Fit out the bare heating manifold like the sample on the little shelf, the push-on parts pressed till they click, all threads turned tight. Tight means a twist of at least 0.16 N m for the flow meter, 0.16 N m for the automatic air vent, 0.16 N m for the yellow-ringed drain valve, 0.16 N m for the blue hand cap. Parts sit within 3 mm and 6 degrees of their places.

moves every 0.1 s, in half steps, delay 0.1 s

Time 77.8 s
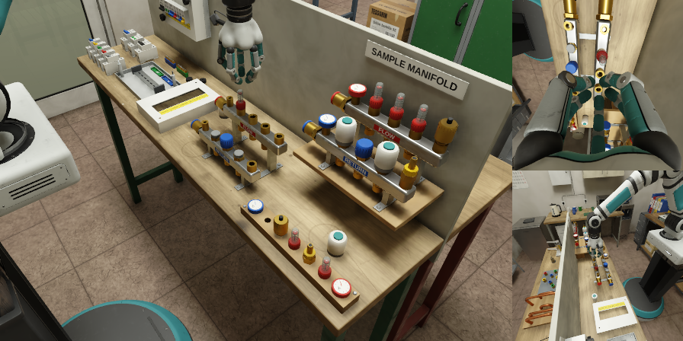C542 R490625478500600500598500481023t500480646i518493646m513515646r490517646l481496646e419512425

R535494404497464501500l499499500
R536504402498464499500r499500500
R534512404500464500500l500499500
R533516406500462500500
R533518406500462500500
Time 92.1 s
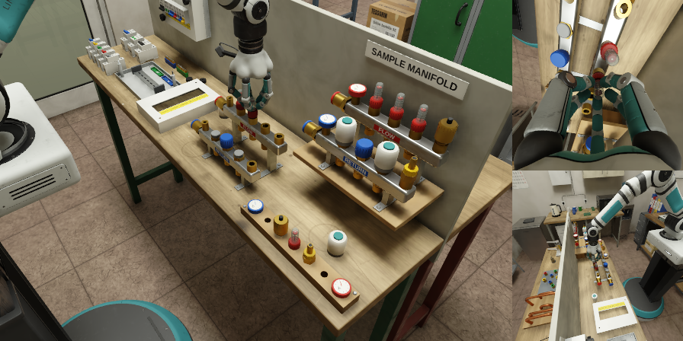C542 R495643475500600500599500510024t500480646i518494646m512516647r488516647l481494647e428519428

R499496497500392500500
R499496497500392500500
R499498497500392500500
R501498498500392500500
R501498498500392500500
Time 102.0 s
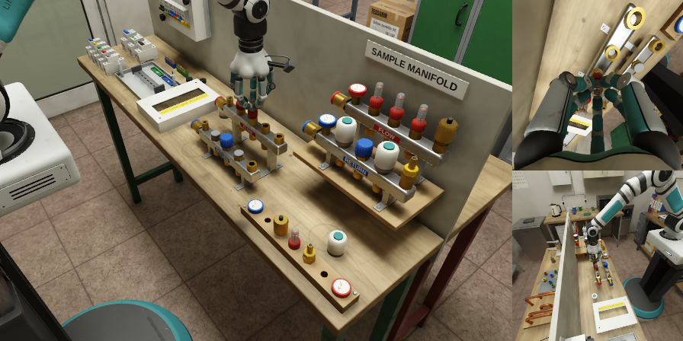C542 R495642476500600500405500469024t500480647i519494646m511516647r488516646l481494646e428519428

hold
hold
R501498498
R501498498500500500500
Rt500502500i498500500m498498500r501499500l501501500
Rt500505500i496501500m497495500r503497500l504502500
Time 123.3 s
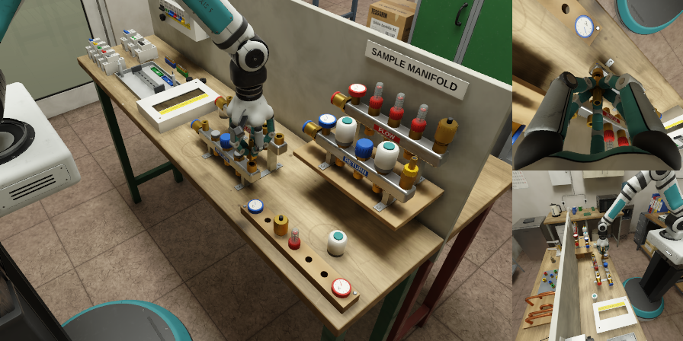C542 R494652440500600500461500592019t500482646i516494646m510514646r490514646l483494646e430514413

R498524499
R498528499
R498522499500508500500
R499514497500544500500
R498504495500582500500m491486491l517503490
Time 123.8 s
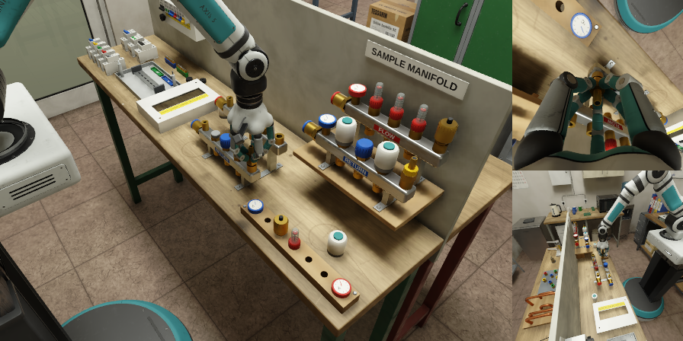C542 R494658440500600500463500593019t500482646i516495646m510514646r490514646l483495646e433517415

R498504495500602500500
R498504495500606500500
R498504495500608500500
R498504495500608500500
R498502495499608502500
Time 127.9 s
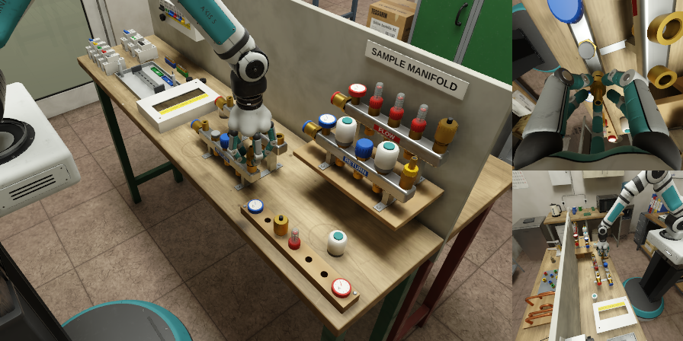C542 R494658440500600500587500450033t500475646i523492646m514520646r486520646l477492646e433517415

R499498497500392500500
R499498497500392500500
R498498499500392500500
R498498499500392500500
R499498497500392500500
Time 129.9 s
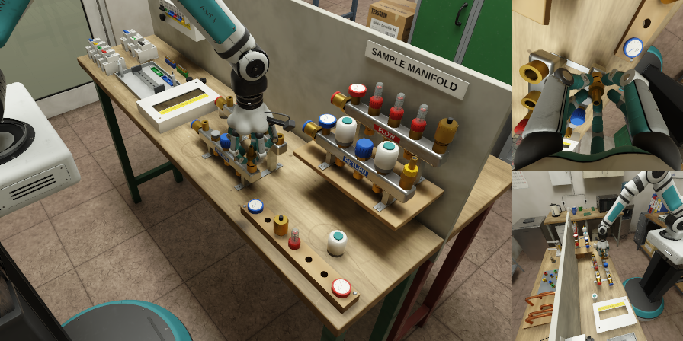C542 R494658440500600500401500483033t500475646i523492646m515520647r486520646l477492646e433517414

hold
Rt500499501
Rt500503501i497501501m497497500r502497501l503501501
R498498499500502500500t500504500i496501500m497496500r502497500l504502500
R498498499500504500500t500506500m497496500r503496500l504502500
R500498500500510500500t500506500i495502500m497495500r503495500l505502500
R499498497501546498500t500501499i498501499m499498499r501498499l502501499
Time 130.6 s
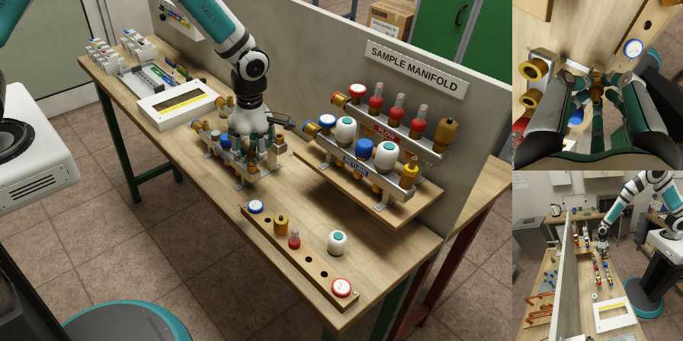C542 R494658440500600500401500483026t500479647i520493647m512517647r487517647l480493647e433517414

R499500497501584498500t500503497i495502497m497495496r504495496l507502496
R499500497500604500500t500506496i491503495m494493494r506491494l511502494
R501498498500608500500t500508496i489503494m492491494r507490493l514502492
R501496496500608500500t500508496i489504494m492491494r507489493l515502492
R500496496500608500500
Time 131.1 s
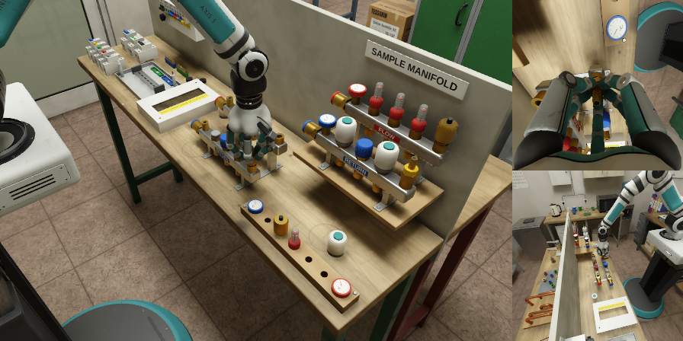C542 R494658440500600500414500552020t500482645i516495645m511514645r490515646l481495646e433517415

R500496496500608500500l515501492
R501496496500608500500
R501496496500608500500m492491494r506488493
R500496496500610500500
R500496494501610498500
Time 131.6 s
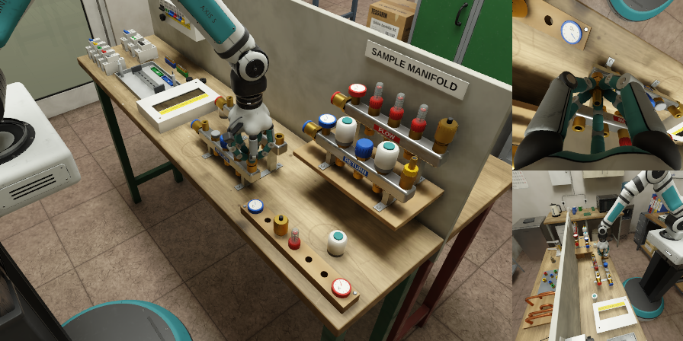C542 R493658440500600500496500600020t500482645i516495645m511514645r490515645l482495646e433517415

R500496494500608500500
R500496494500608500500i489503494l515500493
R500496494500608500500
R500496494500608500500
R500496494500608500500
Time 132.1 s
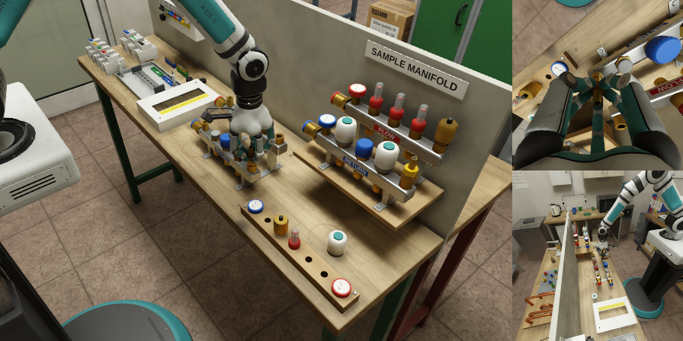C542 R494658440500600500582500558020t500482645i516495645m511514645r490515645l482495646e433517415

R498496493500610500500m491492493l514500492
R498496493500610500500
R498496493500608500500
R498496493500608500500
R498496493500608500500
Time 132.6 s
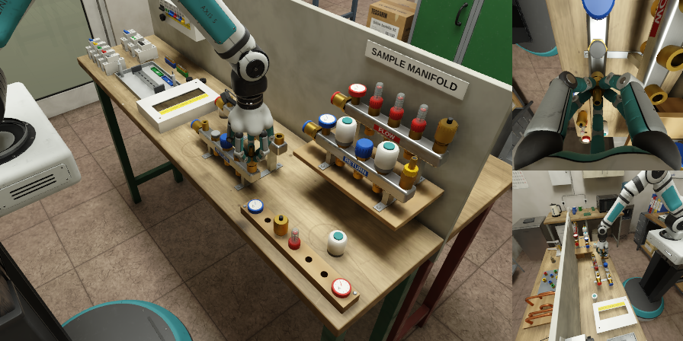C542 R494658440500600500593500463019t500482645i517494645m511513645r490515645l482494646e433517415

R498496495500608500500
R496496494500608500500i488505493m491493495r505490494
R496496494500608500500
R498496495500608500500
R497496497500608500500
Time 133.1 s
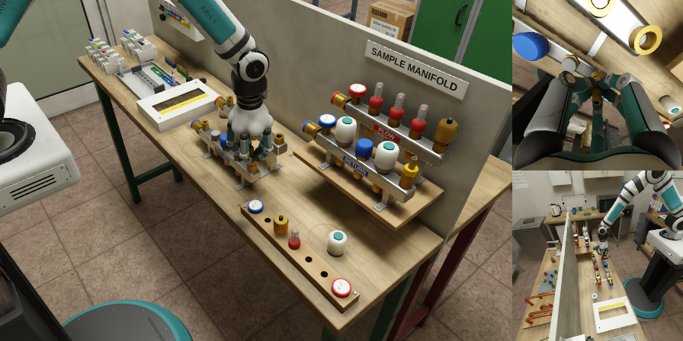C542 R494658440500600500520500402019t500481645i516494645m510513645r490514645l482494646e433517414

R497496497500610500500
R497496497500610500500
R497496497500608500500
R499496497500580500500i489504493m493494495l516501492
R499496497500538500500
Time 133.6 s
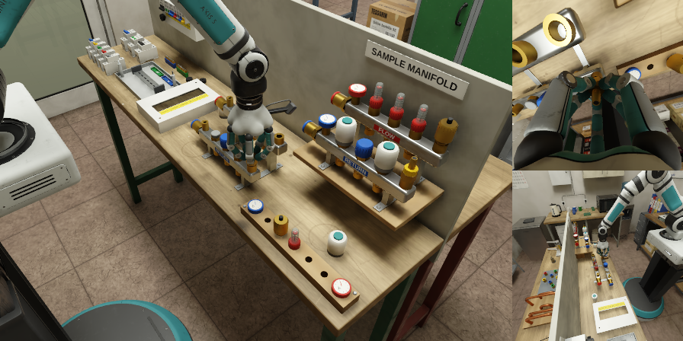C542 R494658440500600500429500430019t500481645i516495645m509513645r489514645l481493646e433517414

Rt500506497i491502495m495495497r506493495l514500493
Rt500505498i493502497m497497498r504495497l511500495
hold
Rt500502499i497501498m498498499r502497498l505500498
Rt500500499i500500499m499500500r500499500l501500500
R499498497500498500500m500500499r500500499l500500499
R499498497500496500500t500499500i501500500m500501500l500500499
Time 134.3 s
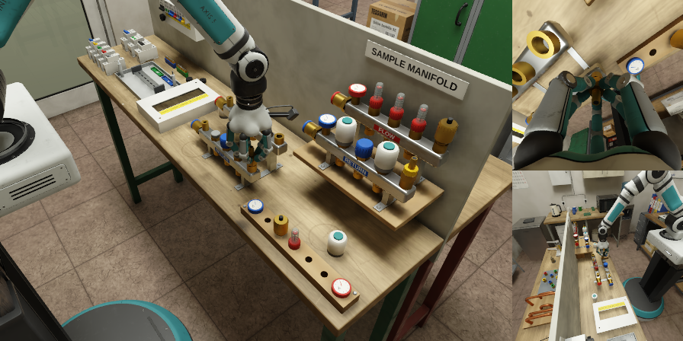C542 R494658440500600500418500443021t500480646i517494645m510514646r488514646l480493647e433517414

R498498499500470500500m501501500r500501500l500500499
R498498499500430500500t500499500i502499500m501501500r499501500l499499500
R499498497500402500500t500498500m501502500r499502500l498499500
R499498497500392500500
R499498497500392500500m501501500l499500500
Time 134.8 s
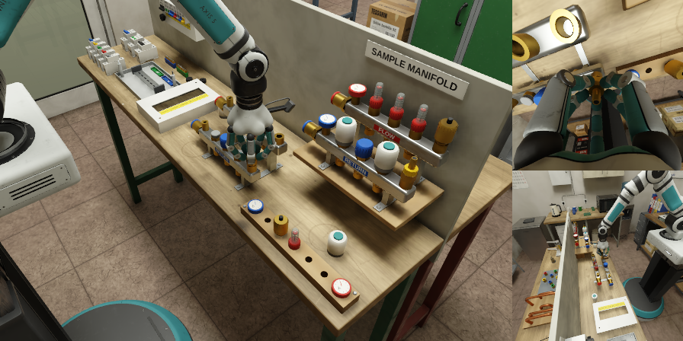C542 R494658440500600500450500413025t500478646i519494645m511516646r487516646l479492646e433517414

R498498499500392500500
R498498499500392500500i501500500m501501500r500501500
R498498499499392502500
R499498497499392502500m501501500
R499500497500392500500
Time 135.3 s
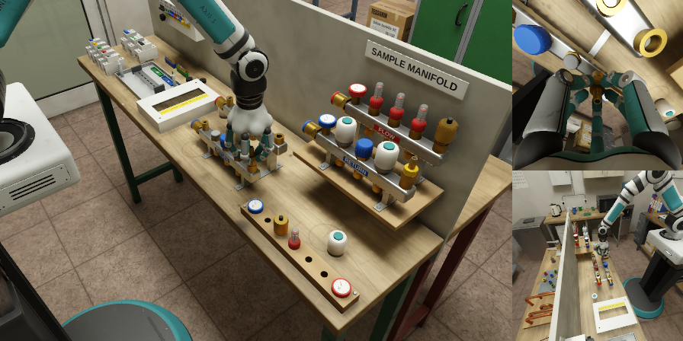C542 R494658440500600500546500411027t500477646i520494645m512517646r486517645l478492646e433517415

R499500497502392501500
R499498497500392500500
R499498497500392500500
R498498499500392500500
R498498499500392500500
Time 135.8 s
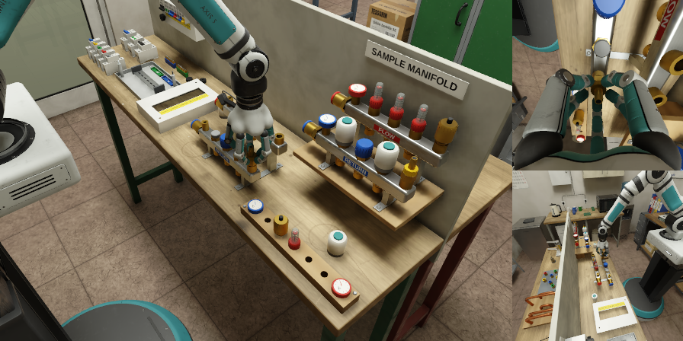C542 R494658440500600500599500490028t500477646i521494645m512518646r486517646l478492646e433517415

R499498497500392500500
R499498497500392500500
R499498497500392500500
R498498499500392500500
R498498499500392500500
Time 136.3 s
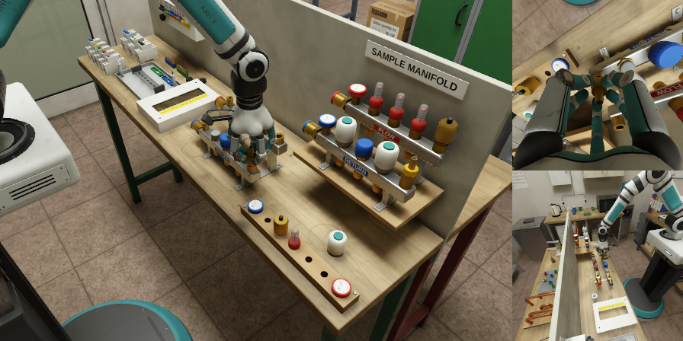C542 R494658440500600500563500578029t500477646i520493645m512518646r486517646l478492646e433517414

R499498497500390500500
R499498497500390500500m501500500
R501498498500392500500t500499500i501500500m501501500r499501500
R500498500500392500500
R498498499500392500500
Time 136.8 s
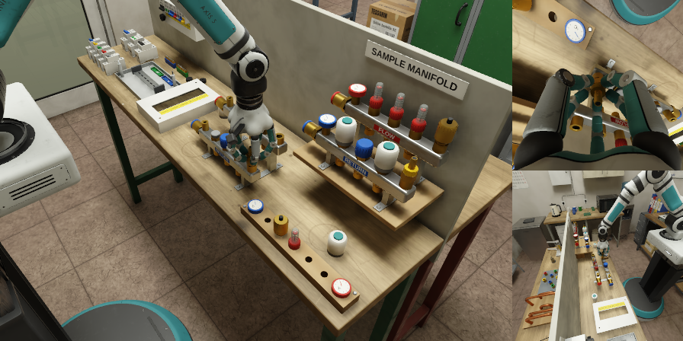C542 R494658440500600500469500595029t500477646i520493645m513518646r486518646l478492646e433517414

R498498499500392500500i501499501r500501500l499500500
R499498497500392500500t500499501i502499502m501501501r500501501
R499500497500392500500i502499501
R499500497500392500500r500501501
R499498497500406500500
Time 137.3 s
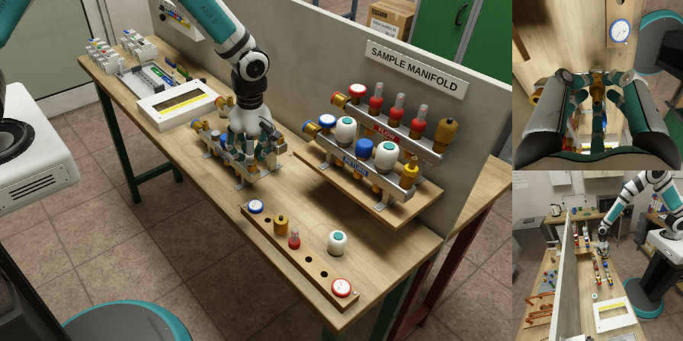C542 R494658440500600500403500526032t500476647i523493646m514519646r485519646l477492646e433517415

R499498497500444500500
hold
R498498499
hold
hold
Rt500501500m499499500
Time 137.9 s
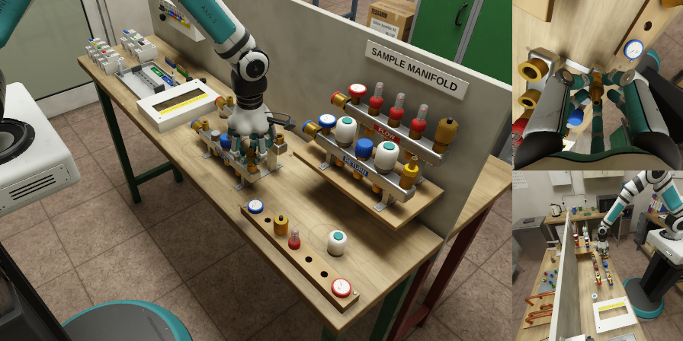C542 R494658440500600499402500482033t500475647i523492646m514520647r485520647l477492646e433517415

R499498497503502499500t500505500i497501501m497497500r503497500l503502501
Rt500505500i496501501m497496500r503496500
R499498497500510500500t500506500i496502500m497496500r503496500l504502500
R499498497500546500500t500504500i494502500m497496500r503496500l506502500
R498500499500584500500t500503499i495502498m498496498r503496498l505501498
R499500497500604500500t500505496i492502495m496494495r505493495l509502495
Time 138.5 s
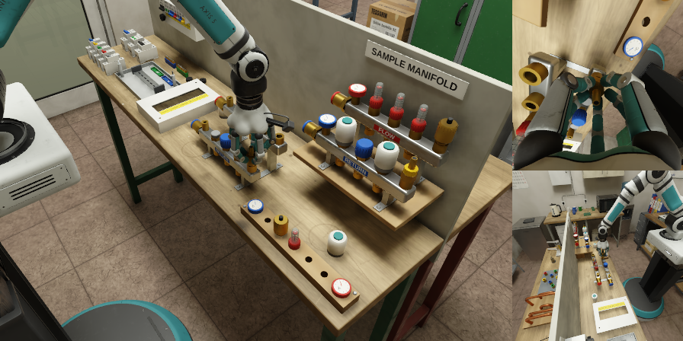C542 R494658440500600500400500496023t500481647i519494647m511515647r488517647l480494647e433517414

R499500497500608500500t500508495i490503493m493491493r506489493l513503492
R499498497500608500500t500509494i489504493m492490493r507488492l515503492
R499496497500608500500t500509495
R500496496500608500500
R500496496500608500500m492491493r506487492
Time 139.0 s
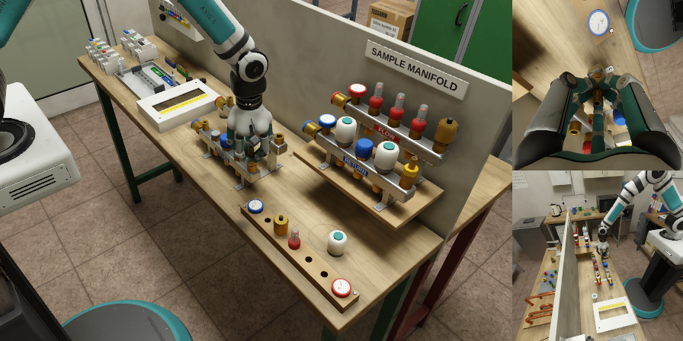C542 R494658440500600500441500580019t500483645i516495645m511514645r490516646l482495646e433517415

R501496496500608500500
R501496496500608500500
R500496496500608500500
R500496496500608500500
R500496494500608500500
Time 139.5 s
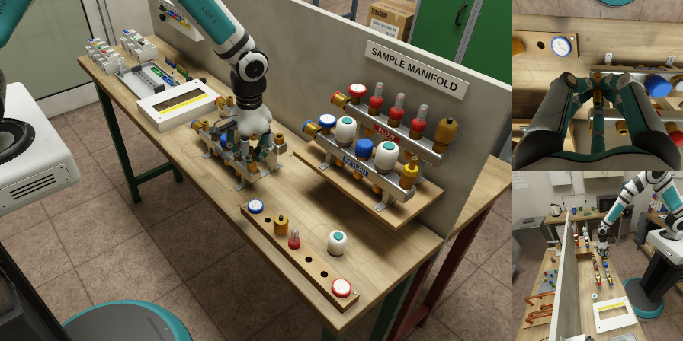C542 R494658440500600500535500594019t500483645i516495645m511514645r491516646l482495646e433517415

R500496494500610500500m491490493r505487493l514501493
R500496494500610500500
R500496494500608500500
R500496494500608500500
R500496494500608500500i489504494m490491493r504486493
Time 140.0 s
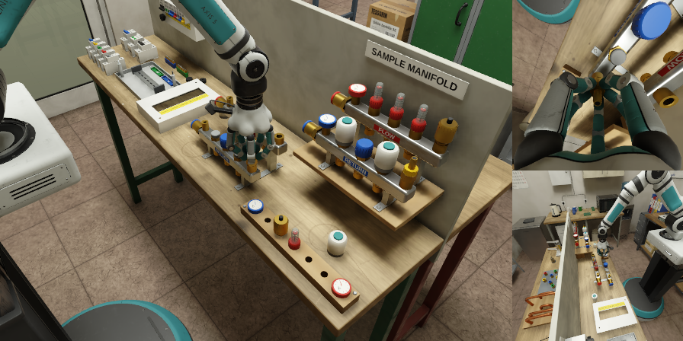C542 R494658440500600500598500522019t500483645i517495645m511514645r491516646l483495646e433518415

R498496493500608500500
R498496493500608500500
R498496493500608500500
R498496495500608500500
R498496495500608500500
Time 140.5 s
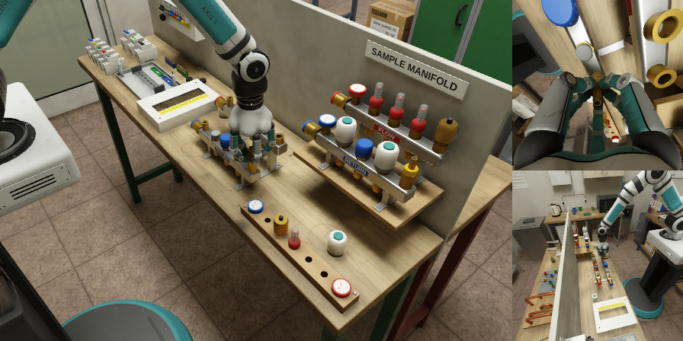C542 R494658440500600500572500431019t500482646i517494645m511513645r491515645l483494646e433518415

R498496495500608500500
R498496495500610500500i489505494m491493494r503488493l513503492
R498496495500610500500
R498496495500608500500
R497496497500608500500
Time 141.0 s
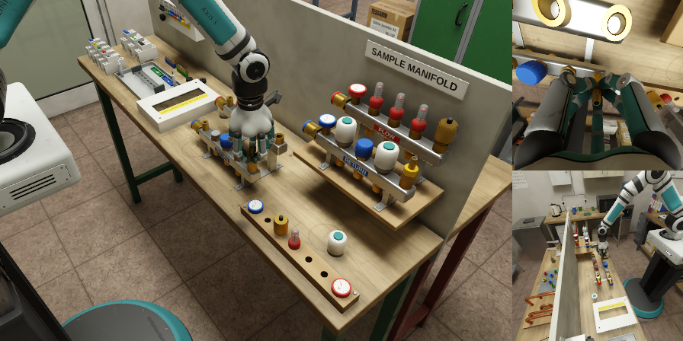C542 R494659440500600500481500402019t500482646i516495645m510514645r489514645l482493646e433518414

R497496497500608500500
R497496497500580500500i491504495m493492495r506488493l515504492
R497496497498538499500
hold
hold
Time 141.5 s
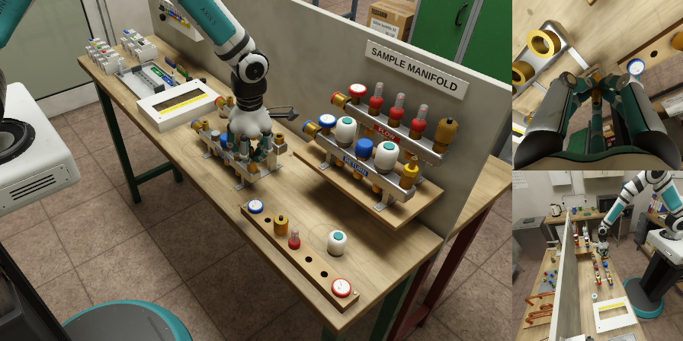C542 R494659440500600500419500442019t500482646i516495645m509514645r489514645l481493646e433517414

Ri491503495m494492495r506489493l514505492
Rt500505498i496501498m497496498r503495497l507502497
Rt500499500i500501500m500501500r500500501l501500500
R499496497500496500500i501500500r499500500l499500500
R499496497500488500500m500501500r499500500
R499498497500454500500t500500499i501500499m501501499r500501499l500500499
R498498499499416502500t500499499i502500499r499501499l499500499
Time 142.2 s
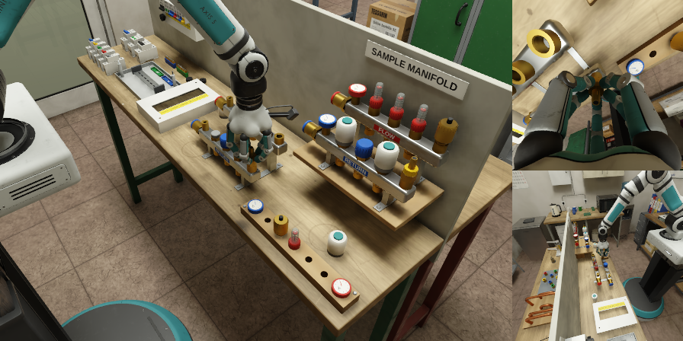C542 R494658440501600500420500439022t500480646i517495646m510515646r487515646l479492647e433517415

R498498499499396502500t500497499i503499500m502502500r499503499l497499499
R498498499500392500500r499502500
R499498497502392501500l499500500
R499498497502392501500t500499501i502499501m502502501r499501501l500500501
R501498498500392500500i502499501m502502501r499502501
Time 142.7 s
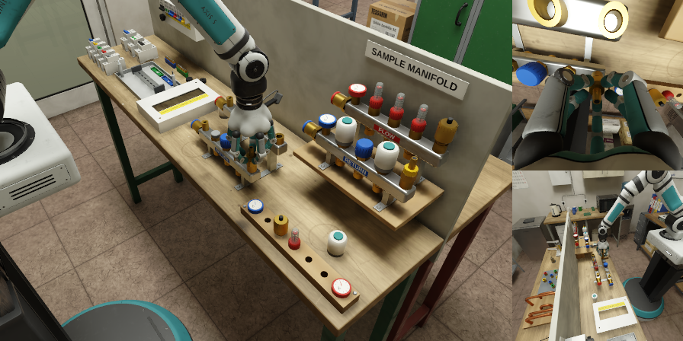C542 R494658440500600500497500400028t500477645i520494645m511517645r486517645l477492646e433517415

R498498499500392500500m502502501
R498498499500392500500
R499500497500392500500t500499500i502499500m501501500l499501500
R499498497500392500500m501501500r500501500
R499498497500392500500
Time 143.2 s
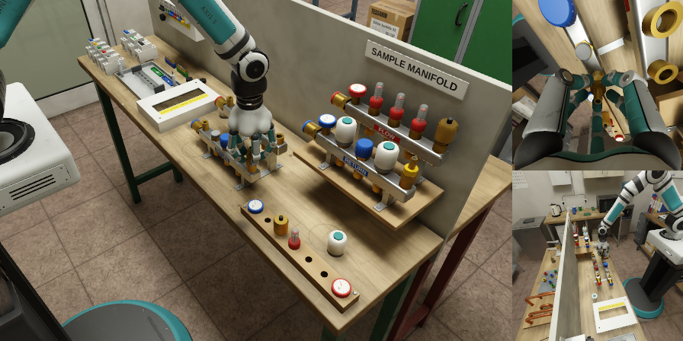C542 R494658440500600500582500442031t500476646i522493646m513519646r486519646l477492647e433518415

R498498499500392500500
R498498499500392500500
R499498497500392500500
R501498498500392500500
R501498498500392500500
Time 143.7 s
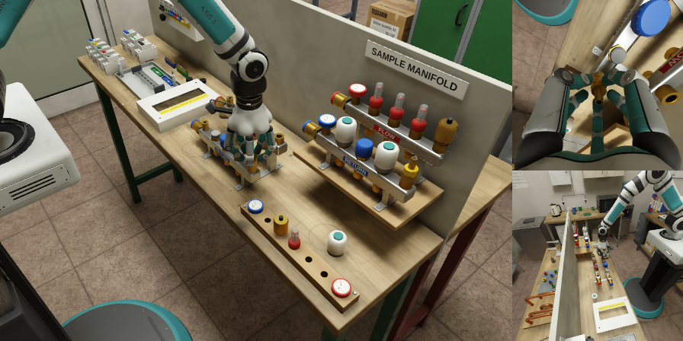C542 R494658440500600500593500537033t500475646i524492646m514520646r486520646l476493647e433517415

R498498499500392500500
R498498499500392500500
R499498497500392500500
R499500497500392500500
R499500497500392500500
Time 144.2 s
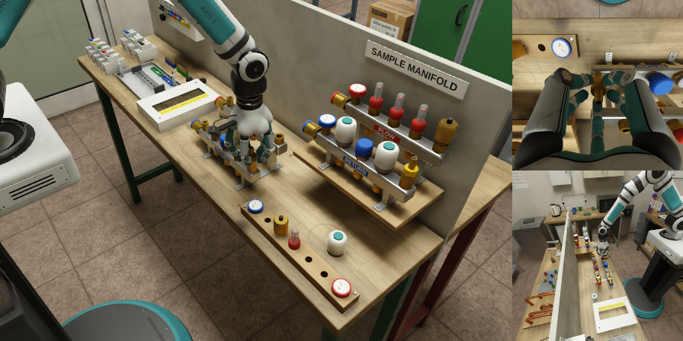C542 R494658440500600500520500598033t500475646i524492646m514520646r486520646l476493647e433517415

R498498499500392500500
R498498499500392500500
R498498499500392500500
R499498497500392500500
R499498497500392500500
